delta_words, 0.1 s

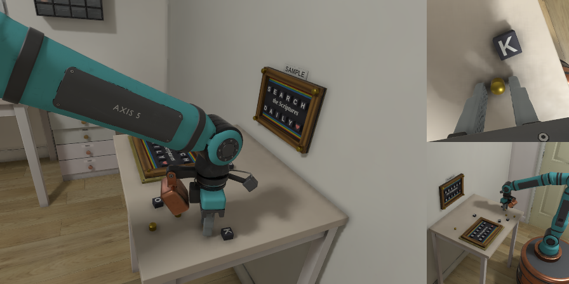R 25 447 455, 0 100 0, 15 0 -99, 28. Camera 1246, 4 45 89, 100 -9 0

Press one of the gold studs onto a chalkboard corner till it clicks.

R down 4
